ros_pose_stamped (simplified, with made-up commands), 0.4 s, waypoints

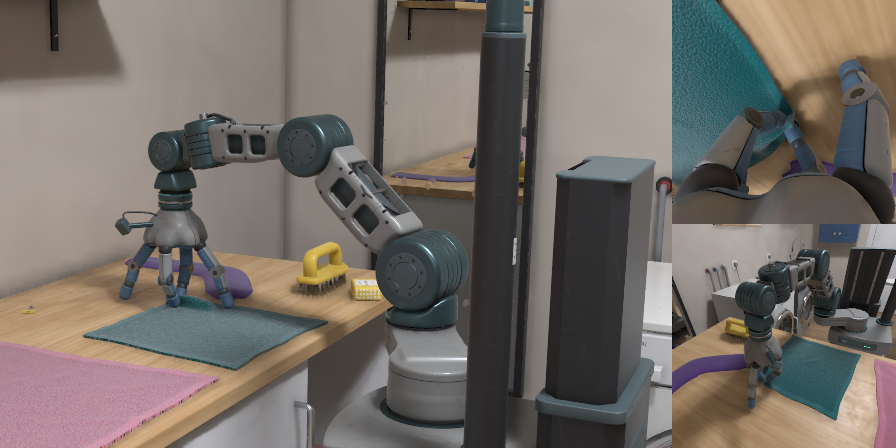R 619 -207 20, 0 0 -100, 16 -99 0, 3, tips 0 -9 158, 97 0 156, 0 13 158, -97 0 156. Camera -420 1443 515, 40 -90 -18, -91 -41 2
pose: {position: {x: 0.6185, y: -0.2067, z: 0.0202}, orientation: {x: -0.997, y: -0.081, z: 0.001, w: 0.001}}
gripper: {position: 0.0027}
thumb: {thumb_x: 0.0000, thumb_y: -0.0085, thumb_z: 0.1578}
index: {index_x: 0.0971, index_y: 0.0000, index_z: 0.1558}
middle: {middle_x: 0.0000, middle_y: 0.0131, middle_z: 0.1576}
ring: {ring_x: -0.0971, ring_y: 0.0000, ring_z: 0.1558}

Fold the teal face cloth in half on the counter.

pose: {position: {x: 0.6099, y: -0.2056, z: 0.0470}, orientation: {x: -0.976, y: -0.220, z: 0.001, w: 0.001}}
gripper: {position: 0.0000}
thumb: {thumb_x: 0.0000, thumb_y: -0.0001, thumb_z: 0.1534}
index: {index_x: 0.0979, index_y: 0.0000, index_z: 0.1558}
middle: {middle_x: 0.0000, middle_y: 0.0020, middle_z: 0.1523}
ring: {ring_x: -0.0979, ring_y: 0.0000, ring_z: 0.1558}
